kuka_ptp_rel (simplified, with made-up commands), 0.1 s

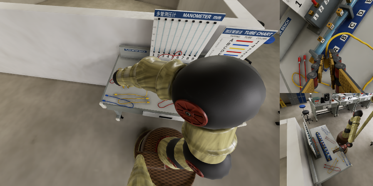R joints -46 3 18 114 -65 44 -25, 529 272 155, 66 -22 -72, -69 -56 -46, 12. Torso joints 72. Base. Camera 41 201 746, 49 4 -87, 10 -100 0

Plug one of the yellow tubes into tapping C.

PTP_REL {A1 1.76, A2 -1.62, A3 2.07, A4 2.01, A5 -9.45, A6 1.48, A7 1.41}
GRIP(0.3)
